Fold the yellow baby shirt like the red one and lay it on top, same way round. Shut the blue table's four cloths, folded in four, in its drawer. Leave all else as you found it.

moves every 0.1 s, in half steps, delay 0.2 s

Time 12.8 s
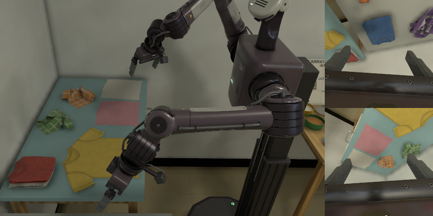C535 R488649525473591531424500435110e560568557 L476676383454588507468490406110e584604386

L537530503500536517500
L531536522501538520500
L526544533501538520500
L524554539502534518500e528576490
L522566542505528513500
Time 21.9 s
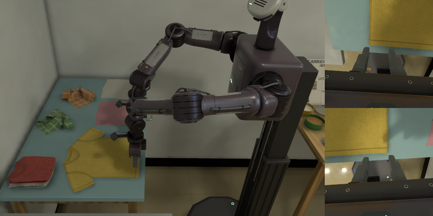C535 R481737531500600500496500600038e524629580 L484737478500600500496500600037e530629433

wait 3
R503498499
L503498499
hold
hold
R504526501e496514485 L502528497
R504556501e494534477 L502556497
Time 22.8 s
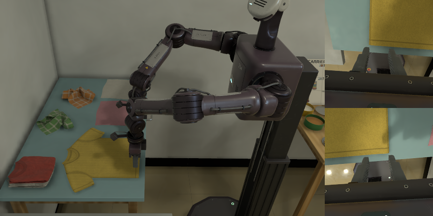C535 R481737531500600500496500600038e524629581 L484737478500600500496500600037e530629433

R503568499e495544472 L504568498
R502562501 L502562497
R503540502 L503540499
R503516502 L503516502
R504506501 L503506499
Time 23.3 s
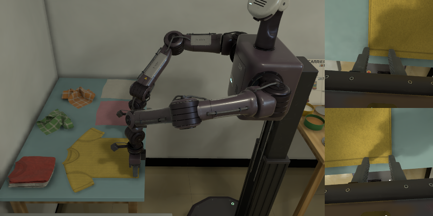C535 R481752531500600500496500600038e523638576 L484753477501600500496500600037e529638437

R503504499 L504506498
R502506501 L503506499
R502506501 L503506499
R503504499 L503506499
hold
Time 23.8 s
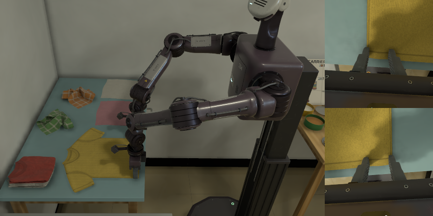C535 R482754532500600500496500600038e523639576 L484754477500600500496500600037e529640437

hold
R503504499500500500492 L502506501499500502493
R502504497500500500490 L503504502499500502490
R503504495 L502504504
R503504495 L502506504498500499490
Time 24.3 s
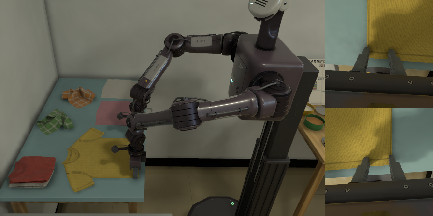C535 R482754531500600500496500600038e523640575 L484754477499600500496500600033e529640437

R504504498501500498490 L503504502498500499492
R504504498501500498490 L503504502500500500490
R504504498502500501495 L503504502
R504502498502500501491 L503504502500500500496
R504502498
